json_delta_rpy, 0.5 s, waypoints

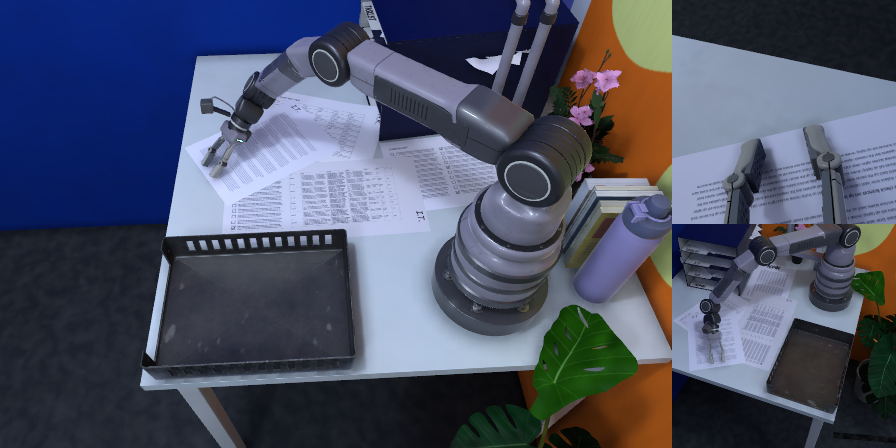R 538 -319 22, 61 38 -69, 53 -85 1, 30. Camera 305 467 857, -3 -59 -81, -100 5 0

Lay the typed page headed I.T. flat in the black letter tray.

{"arm": {"position": {"x": 0.2, "y": -0.3, "z": -9.2}, "rotation": {"roll": -0.2, "pitch": 0.4, "yaw": -0.7}}}
